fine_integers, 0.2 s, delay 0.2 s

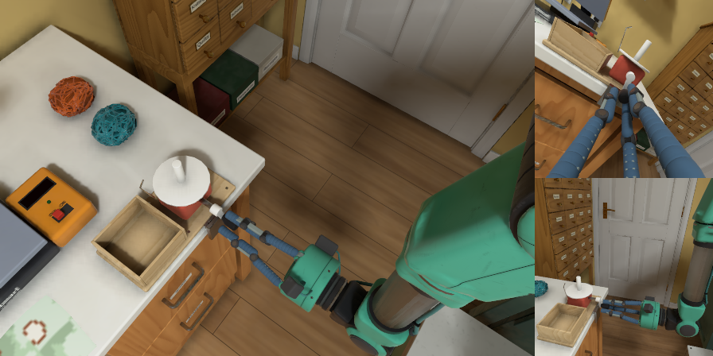R 717 68 781, 100 0 0, 0 -20 98, 23. Camera 502 296 1517, 26 -41 -88, -81 -58 3
71735,6844,78051,13520,11077,13557,2303

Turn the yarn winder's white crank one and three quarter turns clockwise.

71726,10076,79338,13523,11132,13572,2273
